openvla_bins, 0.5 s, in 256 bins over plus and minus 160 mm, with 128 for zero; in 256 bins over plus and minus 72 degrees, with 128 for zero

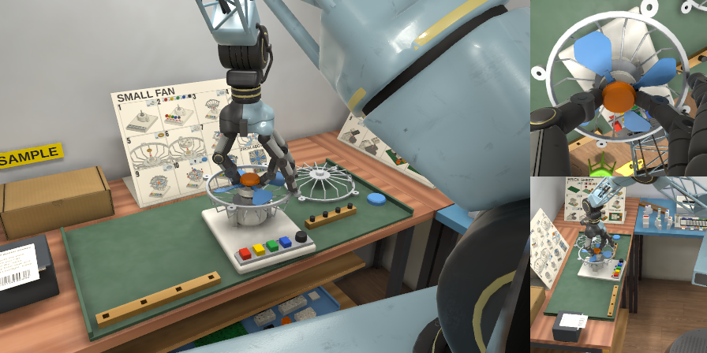R -34 0 909, 2 88 47, 100 2 -8, 37, tips 0 -31 175, 30 96 176, 0 29 177, -30 95 176. Camera 566, 1 -89 -46

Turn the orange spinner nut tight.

127 128 128 128 130 129 36 128 128 128 128 128 128 128 128 128 128 128 128
